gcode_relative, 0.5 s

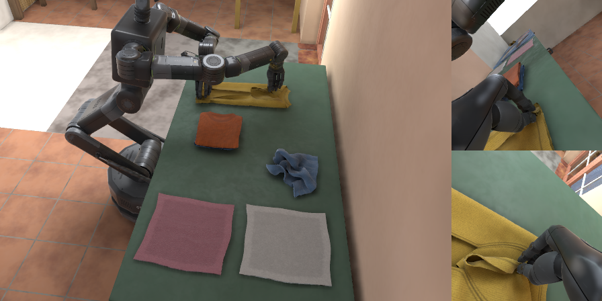R 618 40 836, -2 -29 -96, 5 96 -29, 0, tips 16 38 125, 21 51 126, 4 46 124, -12 47 122, -28 48 109. L 299 -61 827, 2 -40 -92, -7 92 -40, 0, tips 15 -39 125, 21 -53 126, 8 -53 126, -13 -47 122, -27 -49 109. Base. Camera 600 -1527 1878, -9 73 -68, 99 14 2

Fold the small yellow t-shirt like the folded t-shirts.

T1 G91 G1 X-0.2 Y1.5 Z-3.9 A2.2 B0.0 C0.0 S0.0
T2 G91 G1 X-0.1 Y7.4 Z0.2 A2.9 B-0.3 C-0.2 S0.5
